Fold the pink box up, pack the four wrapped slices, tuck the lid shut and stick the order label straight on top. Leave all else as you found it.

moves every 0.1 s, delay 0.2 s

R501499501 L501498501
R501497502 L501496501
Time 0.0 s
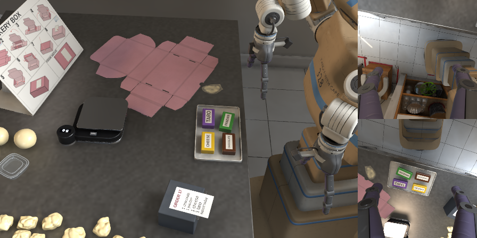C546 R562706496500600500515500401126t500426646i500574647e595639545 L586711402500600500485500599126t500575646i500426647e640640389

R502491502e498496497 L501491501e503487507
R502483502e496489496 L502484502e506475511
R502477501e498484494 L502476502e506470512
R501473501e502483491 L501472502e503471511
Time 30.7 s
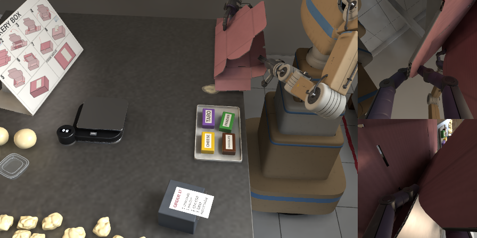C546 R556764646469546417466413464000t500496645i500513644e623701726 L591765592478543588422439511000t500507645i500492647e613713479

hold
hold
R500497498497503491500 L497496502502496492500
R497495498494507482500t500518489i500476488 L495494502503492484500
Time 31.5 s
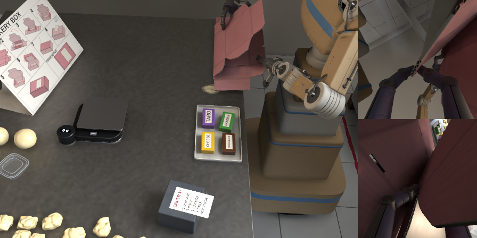C546 R555763646471546416446420475000t500497645i500512644e621702725 L590764592479544587411454502000t500507645i500492647e612712479

R494495500493510478500 L495496501502491481500t500484492i500534478
R494495500493510478500 L495496500503492481500
R494495500493509477500t500515491i500481491 L493496500503491481500
R493497500493509477500t500516491i500479490e489499493 L492496500503491480500
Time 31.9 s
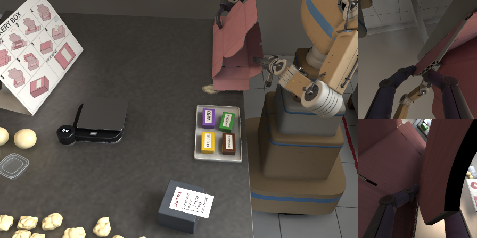C546 R553761646474544414420440493000t500498644i500511644e619703723 L587762592480546587403480489000t500508645i500492647e610711479

R492497500493509477500t500514491i500481491 L491496501504492479500
R491497500494509478500t500512493i500484493 L490496501504492479500
R491497500494509478500t500510495i500487495 L490498500504492478500t500481490i500532479
R491499500494508477500t500505497i500493498 L489498500504492478500
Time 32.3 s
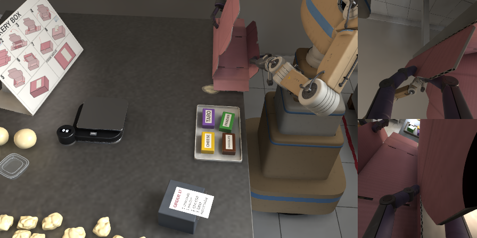C546 R549760646477543412405471510000t500498644i500512644e615703720 L584761593484547587403508477000t500509646i500493646e607710480

R491500500494508478500t500507496i500489496 L489499500503492478500
R491501500495508478500t500509495i500486494 L489500500502491477500
R494502500497506484500t500511494i500482492 L489502500501490477500
R498502500498504490500t500513492i500479490 L490504500500490476500e489498507
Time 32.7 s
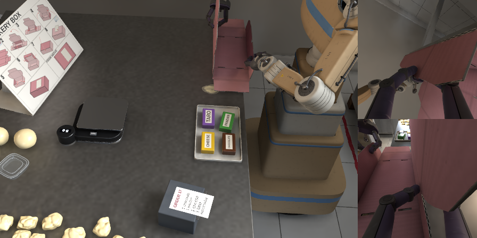C546 R544759647481541411404510525000t500498644i500513645e608704714 L578760593490547588416543468000t500510646i500493646e603709482

R500502500499503493500t500515491i500477488 L490506500499489476500
R499502501500503493500t500516491i500476488 L490508499498488476500
R499502502500503493500i500475487 L491509499497488475500
R499502502499503494500 L493508499497490479500
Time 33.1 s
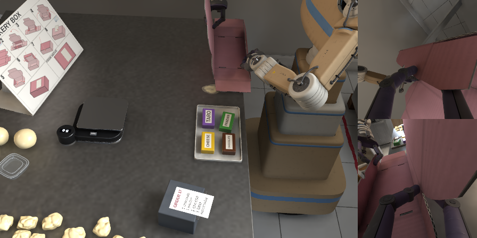C546 R542759646482540410408524530000t500499643i500512645e606704713 L574761594494549587436565459001t500510647i500493646e600708484

R500501502500503496500 L499502498499498498500t500479489i500531480
L506496498500507516500
L511494497500511525500
R502500501500500501500 L513493497500513528500
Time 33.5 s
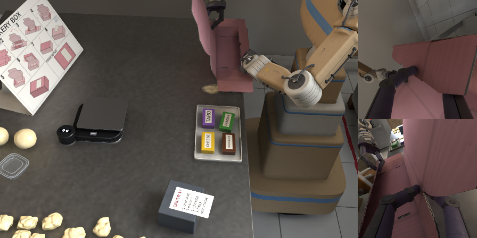C546 R541760646482540410412534533000t500499644i500513645e605704711 L571763594497551586452575454001t500511647i500493646e598708486

L513495498500513527500
R501499501 L512497498500513527500t500478488i500529481
L512498499499513528500
L513499499499513528500
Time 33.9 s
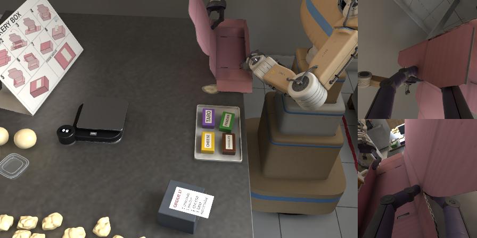C546 R541760646482540410412533533000t500499644i500513645e605704711 L575761593495548588423554466000t500510647i500494645e600708484

L512499499499514528500e501497497
L511500499498514528500
Rt500510495i500482492 L511500499498514528500
Rt500504498i500490496 L512501499499514528500
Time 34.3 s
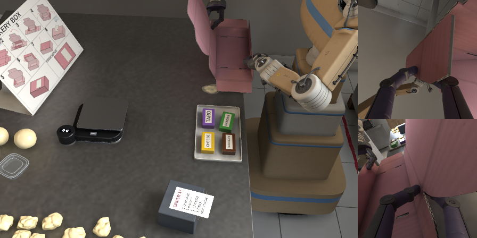C546 R541761647482540410412533533000t500499644i500513645e605704711 L580760593493546589403517484000t500509646i500495645e602707481

L511502500499514527500
Rt500505498 L509502500499513525500
L506500500499508516500
L503499500
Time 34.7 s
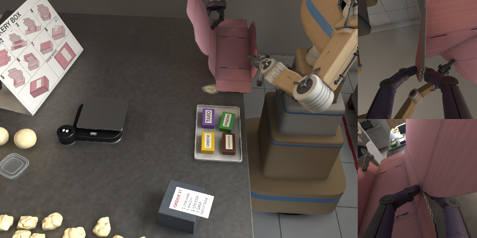C546 R541761647481540410412533533000t500498644i500513645e605704711 L584761593493544589403476504000t500508645i500495645e603707480

L501499500500500501500
L501499500
Lt500481490i500528483
hold
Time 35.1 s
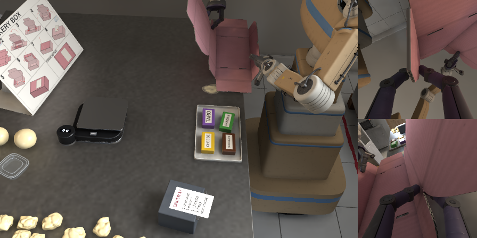C546 R541761647481540410412533533000t500498644i500513645e605704711 L585762592493544590408463511000t500508645i500495645e604707480

hold
hold
L501498501
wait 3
Rt500503499i500494498 Lt500490496i500515493
Rt500499500i500499500 Lt500501500i500501500
Rt500498500i500502500 Lt500502500i500498500
Rt500495500i500504500 Lt500504500i500496500
Rt500487501i500506500 Lt500508500i500492500
Rt500487501i500506500 Lt500508500i500490500
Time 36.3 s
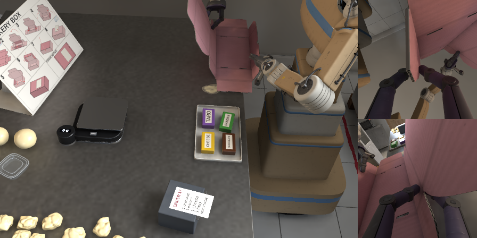C546 R541761647481540410412533533001t500497644i500515646e605704711 L585761593493544590408463511000t500510646i500493646e604707480

Ri500502501 Lt500505500i500493500
Rt500496501i500497501 Li500496501
Rt500487501i500509501 L502489499499500500500t500507500i500492501
Ri500509500 L504470499496499498500
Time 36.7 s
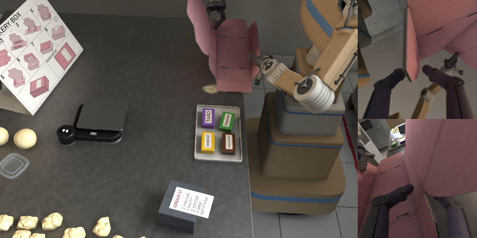C546 R541761647481540410412533533019t500484645i500520646e605704711 L585761593493544590408463511017t500518646i500484646e604707480

Rt500489500 L494462504491498493500t500509500i500490500
L474468511484496488500
L460483518479494486500t500505500i500494500e441465544
L458500524479494487500e444468557
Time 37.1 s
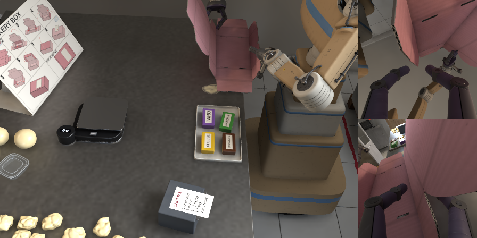C546 R542760647481540410412533533038t500472646i500527647e605704711 L585752593494550587406468512031t500524646i500477647e600702479

L464516526482495489500e460483560
L471527526485496491500
L477533524488496493500
L481535520491497494500
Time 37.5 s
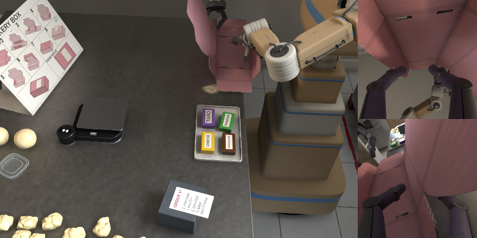C546 R541761647481540410412533533042t500470646i500529647e605704711 L568752602499573569401489510041t500529646i500471647e579691501

L487534514494498496500
L494531506497499499500
L500522501
L502510498
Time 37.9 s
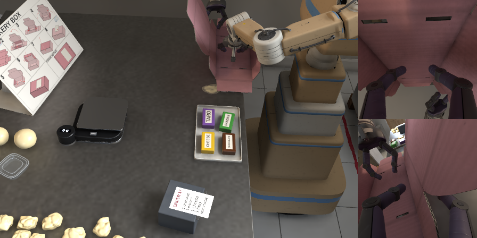C546 R541761647481540410412533533042t500470646i500529647e606704711 L559767611505581558400501507042t500529646i500471647e574693521

hold
Lt500501501
hold
Lt500497500i500506500
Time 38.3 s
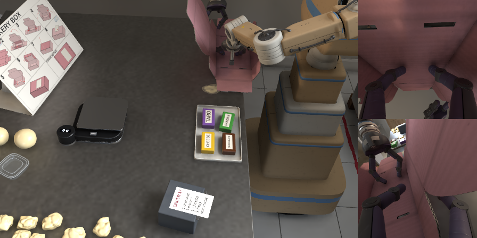C546 R542761647481540410412533533042t500470646i500529647e605704711 L559770612504581558400500507041t500529645i500471646e575695523

Lt500494499i500511498
R500498499 Lt500493499i500512498
hold
hold
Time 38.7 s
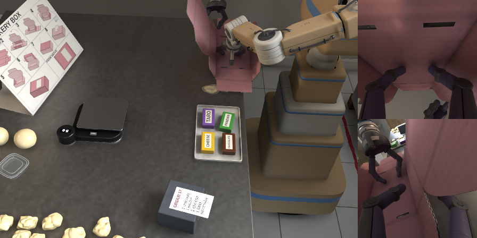C546 R541761647481540410412533533042t500470646i500529647e605704711 L558770612504581558400500507039t500528645i500472645e575695523

Lt500498501i500500501
Lt500500501i500497502
R502499500501499501500 Lt500501501i500494502
R504504508504496506500 L505508497t500502501i500493502
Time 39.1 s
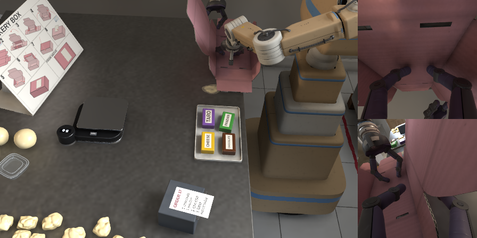C546 R541761647481540410412533533042t500470646i500529647e605704711 L558771612502581558400498506028t500525645i500481644e575696523

R506509516507492511500
R507512519509490513500 Li500492502
R507511519509490513500 Lt500503501
R511509519509491513500 Li500492502
